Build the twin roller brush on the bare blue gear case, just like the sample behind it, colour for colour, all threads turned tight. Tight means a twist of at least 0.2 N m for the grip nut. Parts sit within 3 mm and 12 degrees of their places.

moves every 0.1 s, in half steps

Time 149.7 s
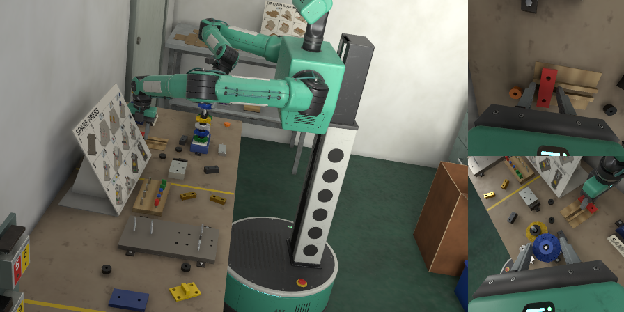C528 R502706737473582450412500548058e496662855 L443743724500600500600500495044e501656658

R503524499
R502524501
R502522501
R503514499
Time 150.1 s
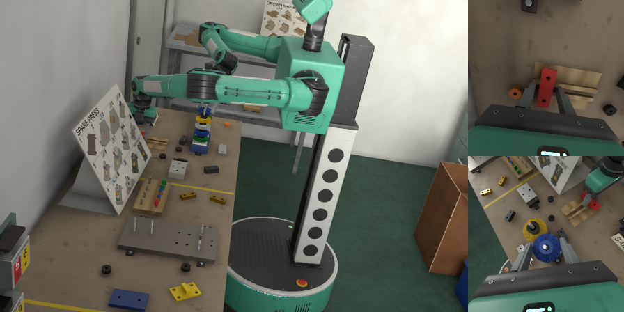C528 R502711737472582449412500548058e497666855 L443743724500600500600500495044e501656658

hold
hold
R502504501501500498515 L502498501500500500460
L502498501500500500460
R503502499 L503498499500500500460
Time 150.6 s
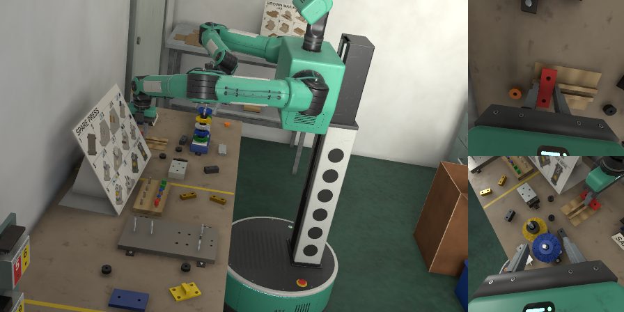C528 R502711737473582449412500548073e497666855 L443743725500600500600500495027e501656658

hold
R507490508 L503486499
R514480525 L504462500
R512468544e520474546 L520440501
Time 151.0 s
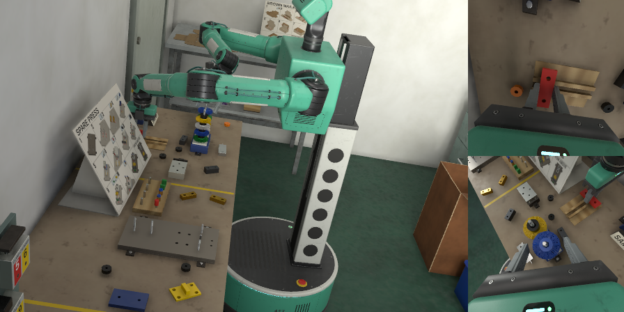C528 R503710739473582450412500548073e498665857 L444740724500600500600500495027e501654657

R502454559 L547430501
R488446565 L569428501
R480444568 L580432502
R472442569 L581434503
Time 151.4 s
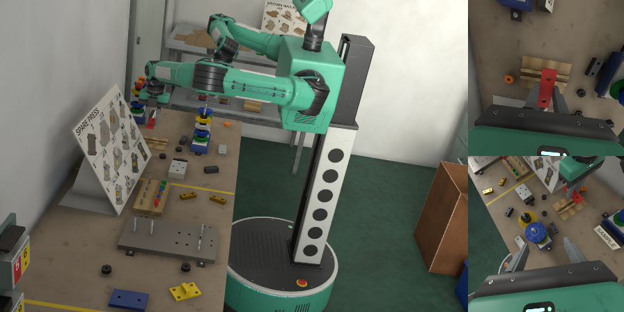C528 R501699753473582449412500548073e506658873 L457725725499600500600501495027e506644649

R470442570e558470571 L582436501
R471442571502500501500e559474570 L585436500
R472440569 L584436502
R472442569 L584436502
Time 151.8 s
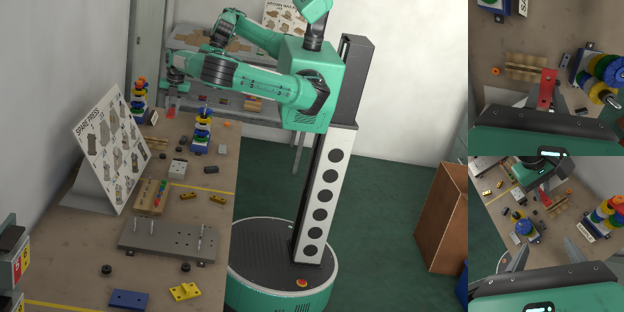C528 R494686769473582450412500547073e519653888 L475711725499600500600501495027e512635642

R472442569 L585436500e529460478
R475448559 L589446502e528462480
R482460545 L594462500e525472481
R489478526 L587482501e517486484
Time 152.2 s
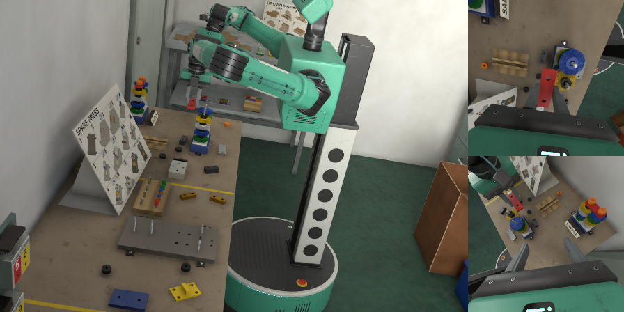C528 R489675782473582450412500547073e529651896 L494700725499600500600501495027e519627637

R496490509 L569498501e511492487
L545506500e504496497
L521504499
R503498499
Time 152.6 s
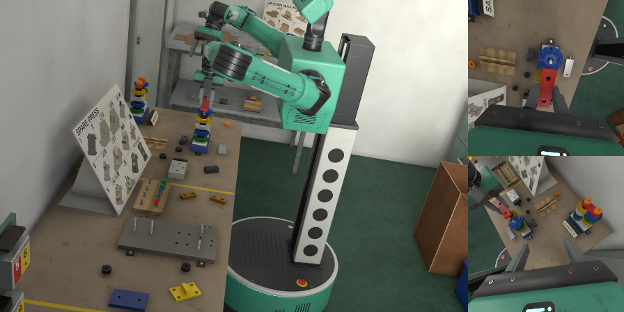C528 R488674784473582450412500547073e530651897 L504700725500600500600500495027e520626636

hold
R503498499499500502500
hold
hold
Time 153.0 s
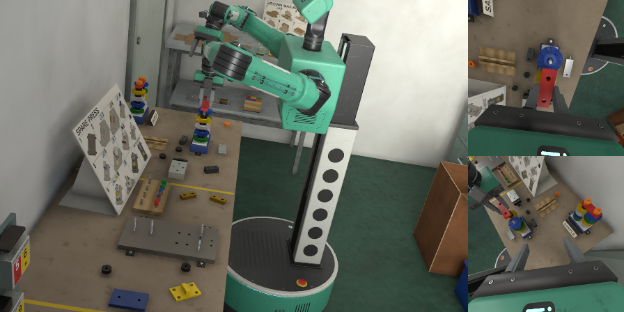C528 R488674784473582449412500547073e531651897 L504700725500600500600500495027e520626636

L503500513
L503502526
L504504533
L503506530
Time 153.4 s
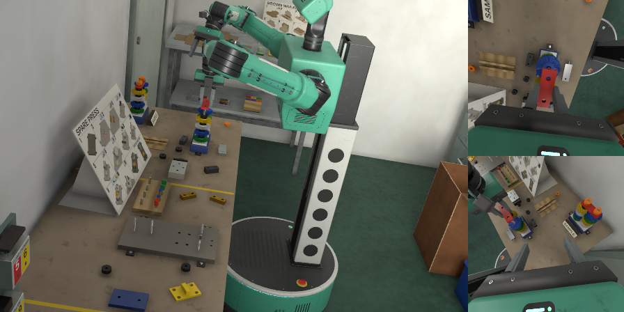C528 R488674784473582449412500547073e531651897 L504701731500600499600500495027e517625640

L502514519
L502522505
L503526499
L502532496
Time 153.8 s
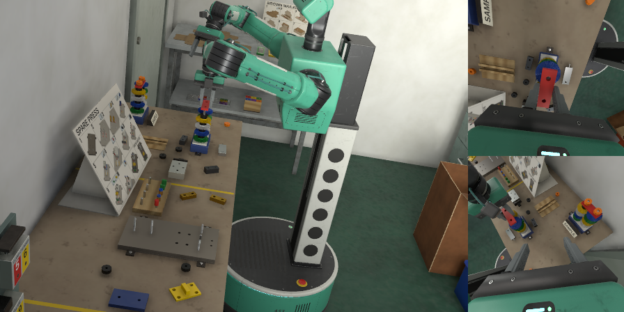C528 R488674784472582449412500547073e531651897 L504703733499600499600501495027e515626643

L502536496
hold
L502536496501502498500
hold
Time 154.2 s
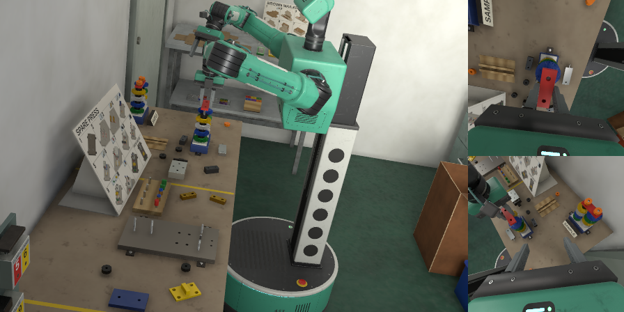C528 R488674784473582449412500547073e530652897 L504703733499600500600501495027e515627643

hold
L502524496
L504512497
L504502497e502496501
L504494497
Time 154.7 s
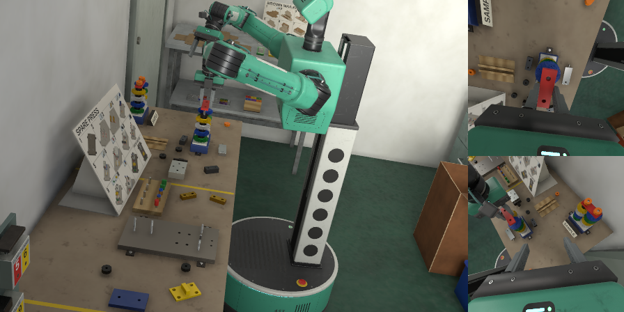C528 R488674784473582449412500547073e530652897 L504703733500600500600500495027e515626643

L504492497
hold
hold
hold
